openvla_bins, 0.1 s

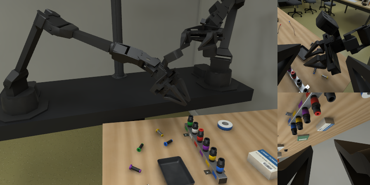R 152 24 705, 72 68 -15, 52 -38 77, 32. L 177 -151 742, -58 64 -49, -74 -17 66, 66. Camera 1280, -1 -91 -42

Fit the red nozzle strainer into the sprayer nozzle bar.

done
